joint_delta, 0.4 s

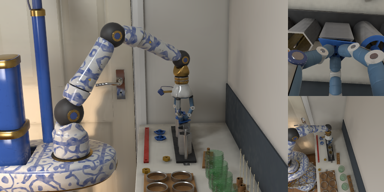R joints -28 29 -2 90 -1 61 -36, 507 216 124, 1 -3 -100, 46 89 -2, 8, tips 0 -12 147, 11 6 146, -11 5 146. Torso joints 463. Base. Camera 361 -1640 720, -1 97 -26, 100 0 -3

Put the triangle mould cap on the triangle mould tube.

R510506510504499493460492t500509496i492496496m512494493 B500500500
